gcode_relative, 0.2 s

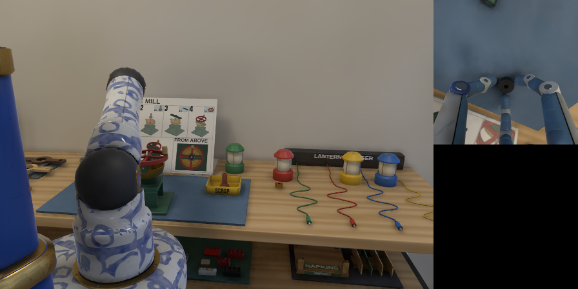R 522 420 32, -1 0 -100, -39 92 1, 38, tips 0 -27 146, 23 13 147, -23 14 147. Base. Camera -398 -445 503, 85 45 -28, 47 -88 0

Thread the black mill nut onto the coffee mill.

G91 G1 X-0.4 Y0.1 Z-4.9 A0.0 B0.0 C0.0 S38.1
